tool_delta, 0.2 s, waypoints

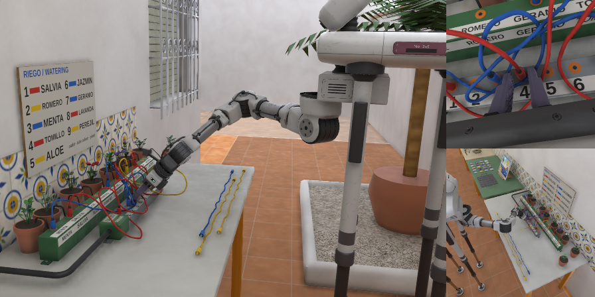R -293 527 1468, -70 71 8, 11 -1 99, 22. Base. Camera 592, 1 23 97, 100 -2 0

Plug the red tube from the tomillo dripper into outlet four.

R502502466501497500500
